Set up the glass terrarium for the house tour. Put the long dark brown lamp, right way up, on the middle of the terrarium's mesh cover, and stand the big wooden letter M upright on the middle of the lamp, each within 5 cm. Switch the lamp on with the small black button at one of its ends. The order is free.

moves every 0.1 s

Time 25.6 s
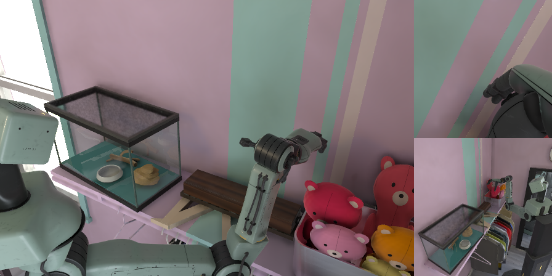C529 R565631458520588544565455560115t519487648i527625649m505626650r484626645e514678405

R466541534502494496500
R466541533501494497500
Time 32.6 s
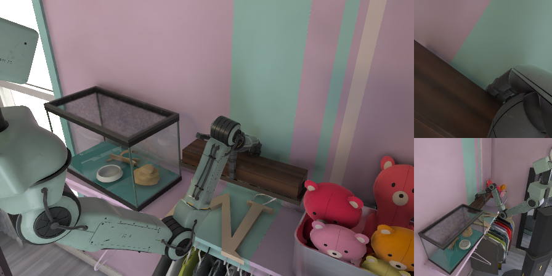C529 R529661498508599514550484585105t519494649i527623650m505614651r484615646e476680430

R499495499500500499500
R498488500501498499500
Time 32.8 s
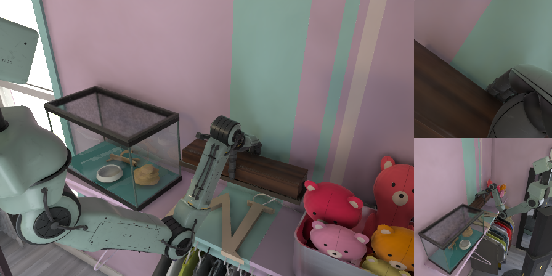C529 R529660498508599514550484585105t519494649i527623650m505614651r484615646e476680430

R497479502503496498500
R496468504505494497500
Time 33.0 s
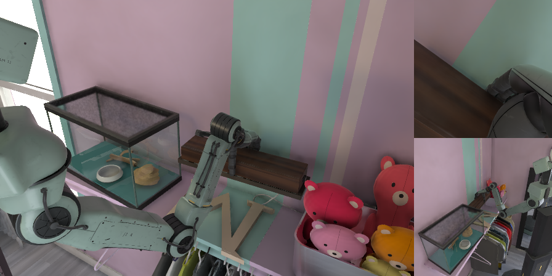C529 R529655499509598517546481586105t519494649i527623650m505614651r484615646e478678431

R494458505507492497500
R490449505508491496500
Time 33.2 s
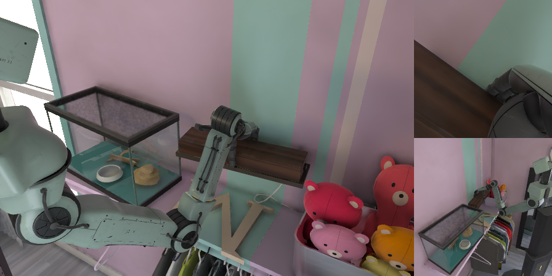C529 R527646501510597523540475588105t519494649i527623650m505614651r484615646e481674432

R485443505509491496500
R478442506510492496500t499533503i499479504m501487499r500493501
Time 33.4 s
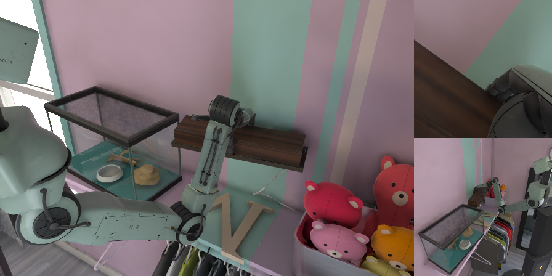C529 R524633503511594531533467588105t519494649i527623650m505614651r484615646e484669434

R470445507510494496500
R461452511509495497500
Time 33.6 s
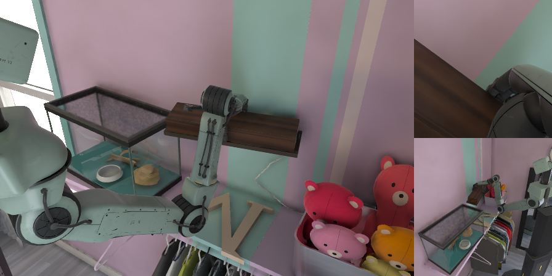C529 R519625504512592536530462587105t519494649i527622650m505614651r483614646e486665437

R454460515509496497500
R449470520508497497500
